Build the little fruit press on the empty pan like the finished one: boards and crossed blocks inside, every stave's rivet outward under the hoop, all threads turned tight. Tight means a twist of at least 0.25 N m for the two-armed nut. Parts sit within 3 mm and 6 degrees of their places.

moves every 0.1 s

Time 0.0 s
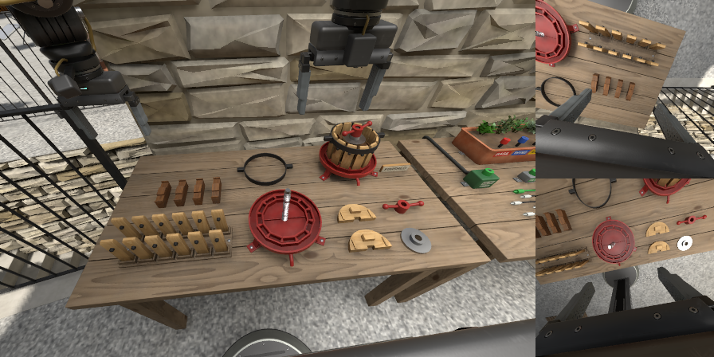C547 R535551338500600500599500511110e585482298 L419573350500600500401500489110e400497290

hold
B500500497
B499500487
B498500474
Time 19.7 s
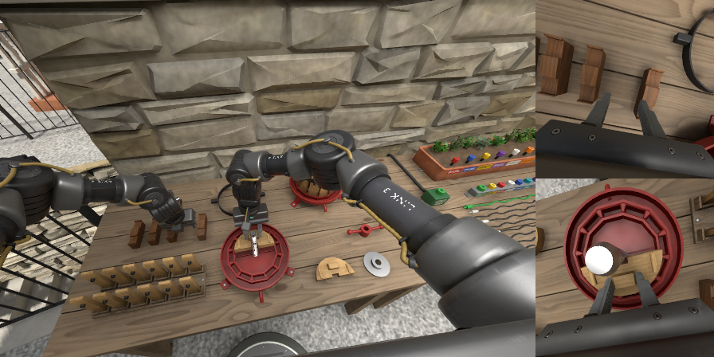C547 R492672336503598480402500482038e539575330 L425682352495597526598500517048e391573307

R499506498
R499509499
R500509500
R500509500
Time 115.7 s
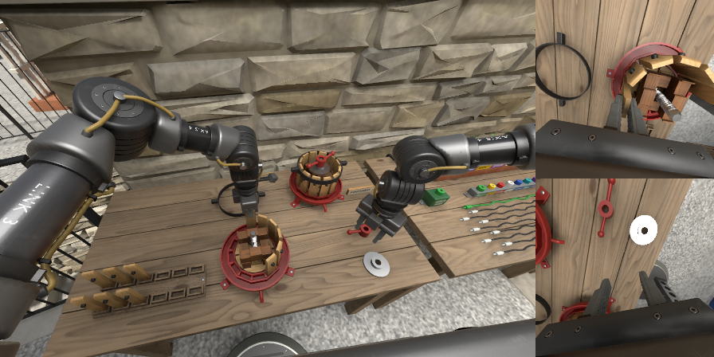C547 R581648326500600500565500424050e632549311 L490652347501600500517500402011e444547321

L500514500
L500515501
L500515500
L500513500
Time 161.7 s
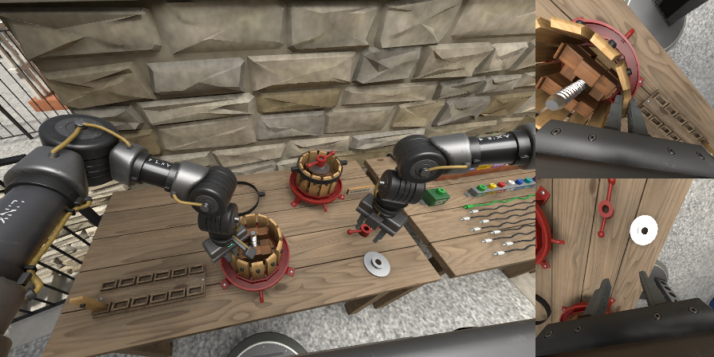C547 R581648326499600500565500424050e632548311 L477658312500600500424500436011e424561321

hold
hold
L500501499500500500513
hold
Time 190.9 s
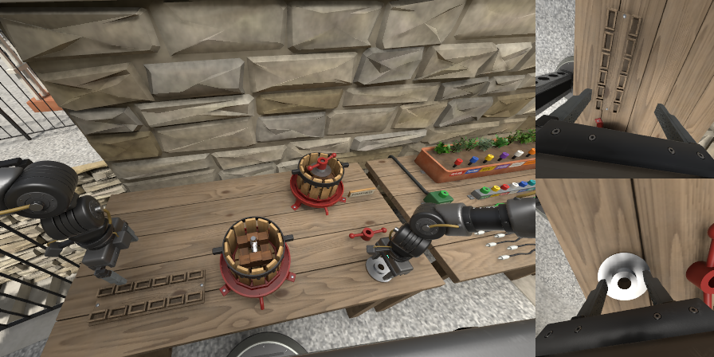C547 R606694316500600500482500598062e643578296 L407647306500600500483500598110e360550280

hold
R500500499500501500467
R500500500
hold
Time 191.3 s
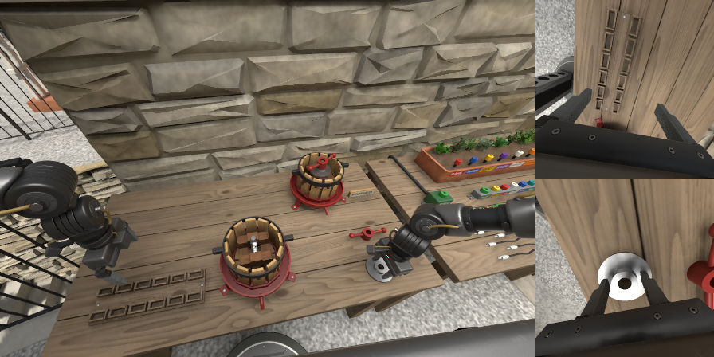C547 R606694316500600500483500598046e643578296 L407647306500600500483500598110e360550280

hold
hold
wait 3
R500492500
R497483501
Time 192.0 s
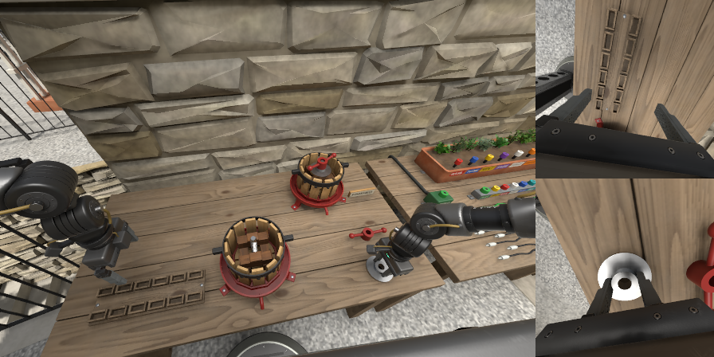C547 R606693316500600500483500598042e643577296 L407647306500600500483500598110e360550280

R486469501
R472459501
R457457501e486485521
R447461502e474487533
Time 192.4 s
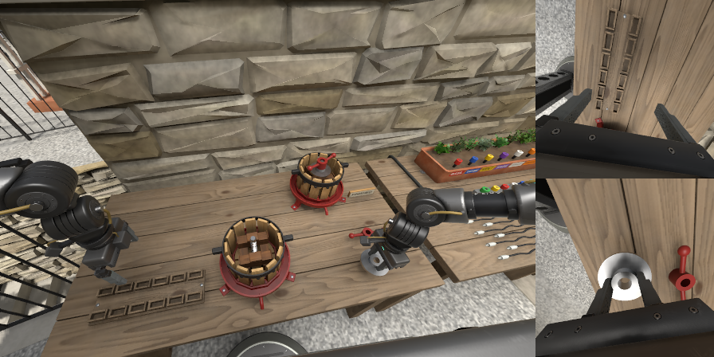C547 R597680317500600500483500599042e642572299 L407647306500600500483500598110e360550280

R442465502e465488540
R441466503e460489541
R442465502e454486541
R443465502e450484539
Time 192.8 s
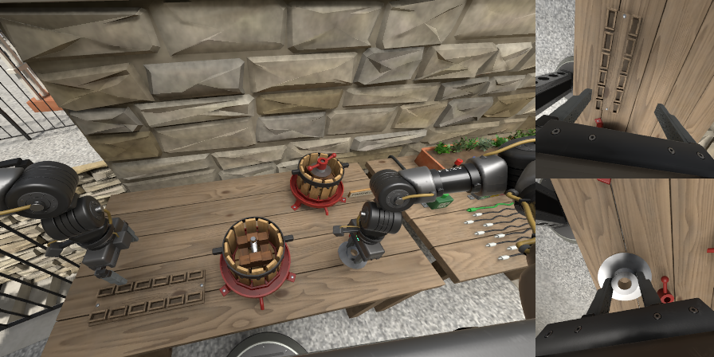C547 R571665318500600500483500598042e627567315 L407647306500600500483500598110e360550279

R444465502e448480536
R443464502e444476533
R443465502
R442466502e437467525 Le500499500
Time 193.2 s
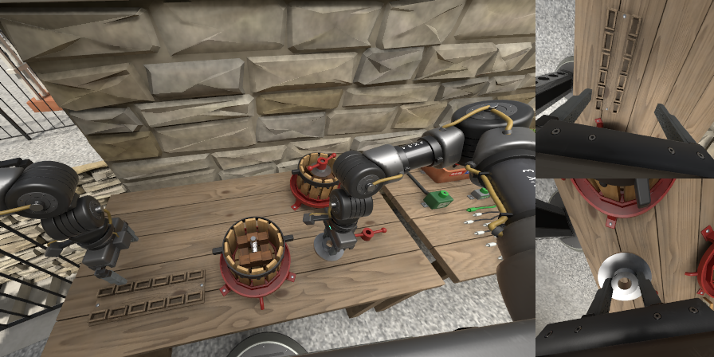C547 R549651319500600500483500598042e606558328 L407647306500600500483500598110e360550280

R440470502e435466520
R439474502e435472514
R437480502e437483509
R436483502e438488505
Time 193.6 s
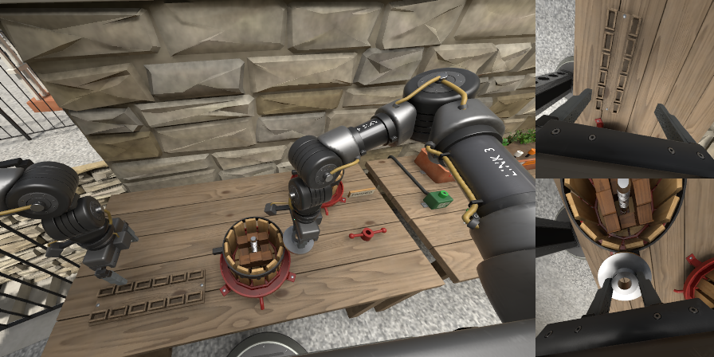C547 R524642320500600500483500598042e580548335 L407647306500600500483500598110e360550280

R437485502e441491501
R438487502e442491497
R446490502e447484493
R455493502e454485491
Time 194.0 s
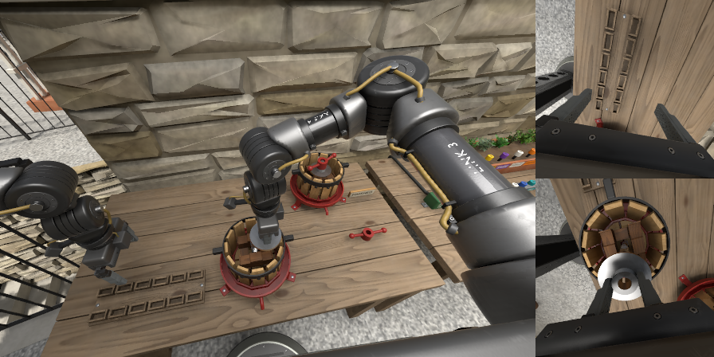C547 R501638321500600500483500598042e557543335 L407647306500600500483500598110e361550280

R469496501e469492493
R481497500e482498496
R492498500e492500498
Re497499499
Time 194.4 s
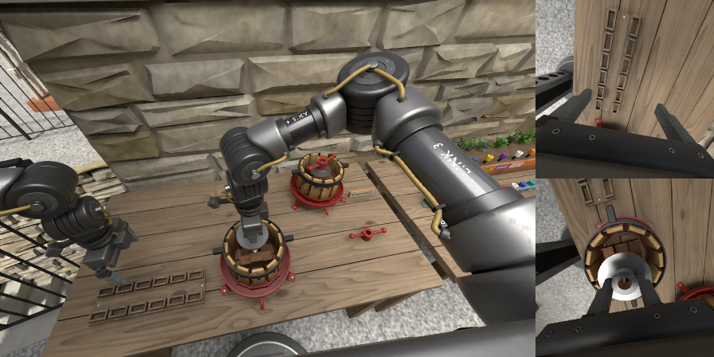C547 R493638321500600500483500598042e547542333 L407647306500600500483500598110e360550280

hold
hold
R500498500
R500502500
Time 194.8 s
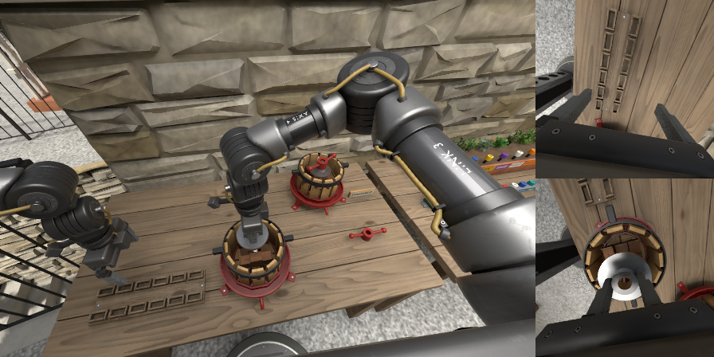C547 R494638321500600500483500598042e547542333 L407647306500600500483500598110e360550280

R501509500
R501514500
R501514500
R500513500
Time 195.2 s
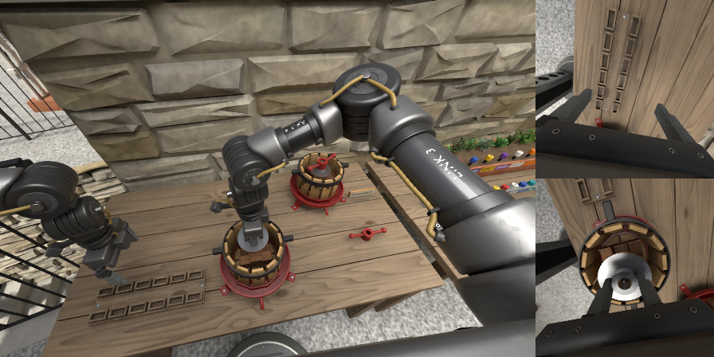C547 R494644321500600500483500598042e547546333 L407647306500600500483500598110e360550280

R500512500
R500514499
R500518500
R500520500
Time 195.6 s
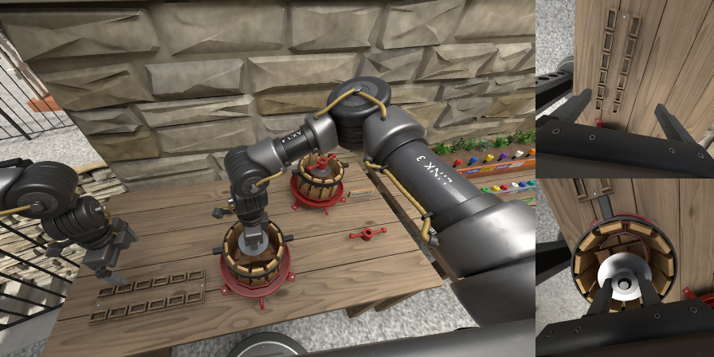C547 R494650322500600500483500598042e546551334 L407647306500600500483500598110e360550280

R501521500
R500515500
hold
R500500500
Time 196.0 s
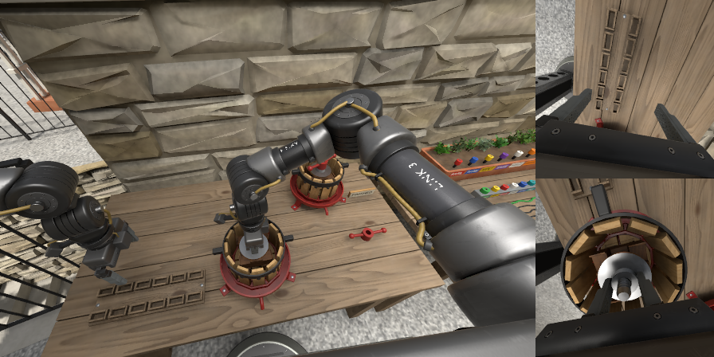C547 R494656322500600500483500598042e545557334 L407647306500600500483500598110e360550280

hold
hold
R500500500500500500512
hold
hold
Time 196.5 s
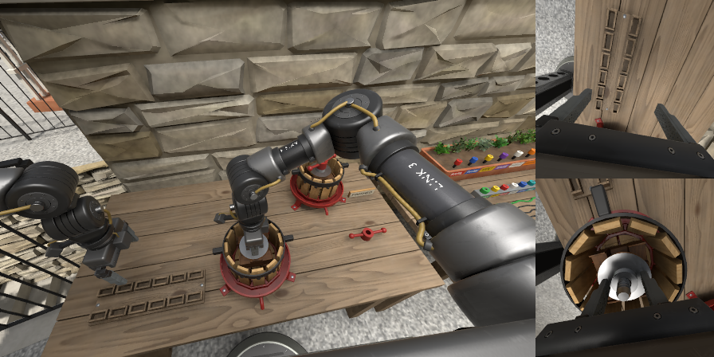C547 R494656322500600500483500598054e545557334 L407647306500600500483500598110e360550280

hold
R501496499
R501489499e501489500
R503478500500498500500e503478500
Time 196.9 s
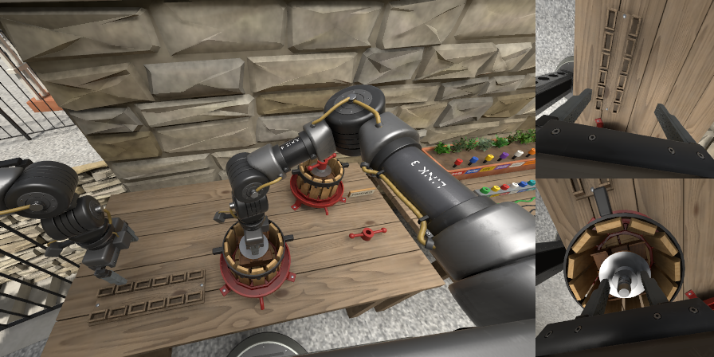C547 R494654321500600500483500598054e546555334 L407647306500600500483500598110e360550280

R507467502500494500500
R520471505500484500508
R539488509500470500500
R553503513500459500500
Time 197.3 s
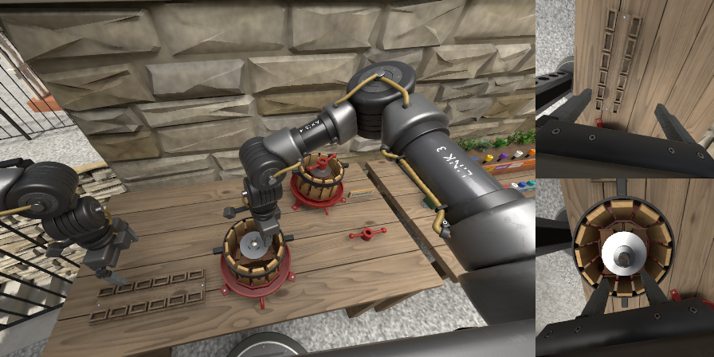C547 R504645324500600500455499589060e554546335 L408647306500600500483500598110e361550280

R559508516500454500500
R559509515500453500500
R558509514500453499500e549494498
R557510514500453499500e549496496
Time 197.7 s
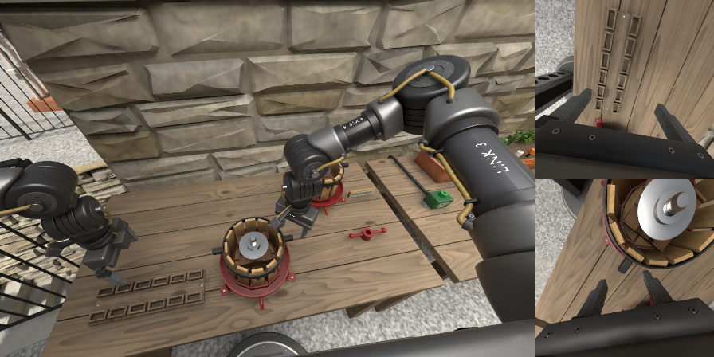C547 R527649330500600500411500545062e574543335 L407647306500600500483500598110e360550280

R557514514500453500500e555508494
R558519514500453500500e561523491
R560525514500453500500e559529487
R559526515500453500500e557530483
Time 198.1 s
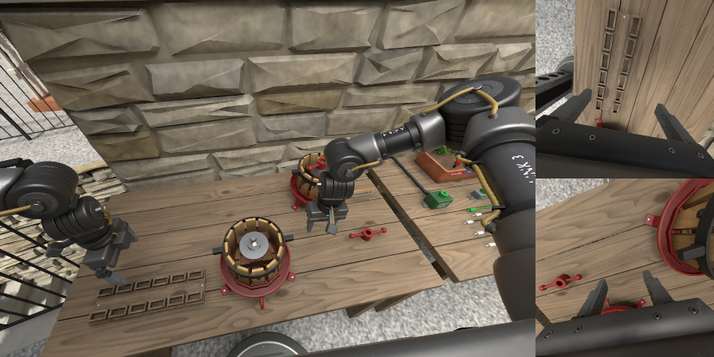C547 R548656335500600500401500490062e597550332 L407647306500600500483500598110e360550280

R557526515500453500500e550524482
R558526515501452500500e548524478 Le500501500
R557526514501453500500e542522477
R558526514501453500500e537521477
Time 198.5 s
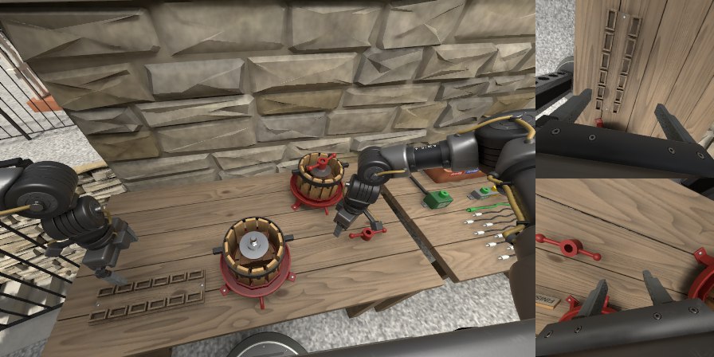C547 R574667341500600500432500427062e617560323 L407647306500600500483500598110e360550280

R557526515501453500500e533518477
R556526514501454500500e526517480
R553525513500456500500e522517481
R547521512500461500500e516514485
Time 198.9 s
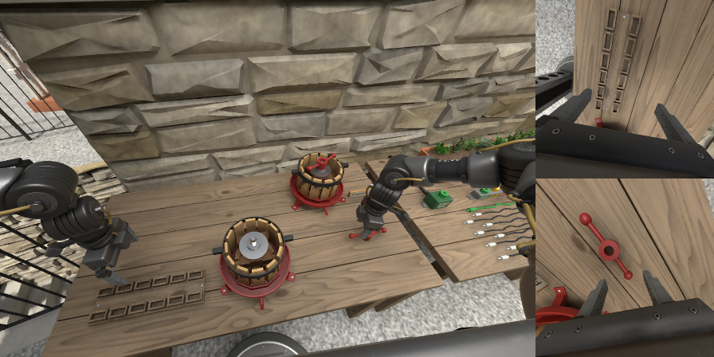C547 R593677346500600500480500402062e627567315 L407647306500600500483500598110e360550280

R538517510500469500500
R528512507501477500500
R518508505501484500500
R509504503501491500500
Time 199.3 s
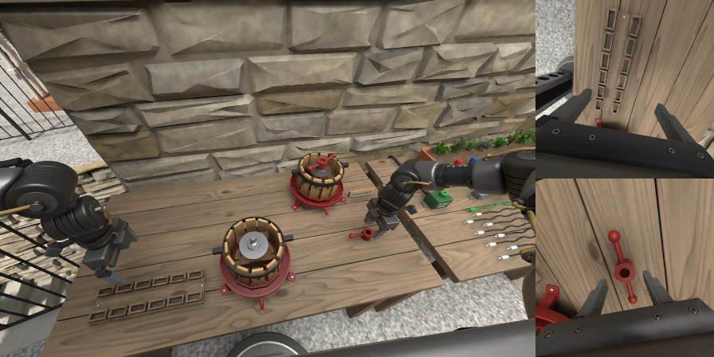C547 R605682349499600500514500401062e630570312 L407647306500600500483500598110e360550280

R504502501
hold
hold
hold
R500506500
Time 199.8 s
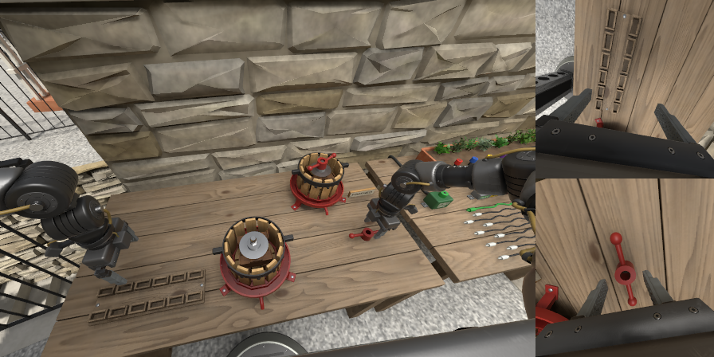C547 R606683349500600501517501402062e631570312 L407647306500600500483500598110e360550280

R499514500
R498523500
R498526500
R498522500
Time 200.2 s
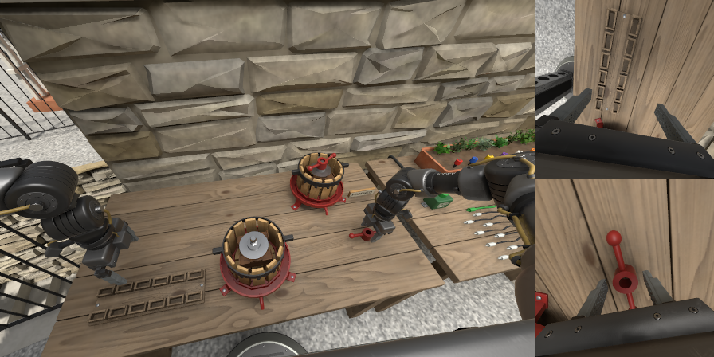C547 R606692349500600500517500402062e628575313 L407647306500600500483500598110e360550280

R499516499
R499508499
hold
hold
R500500500500500500467
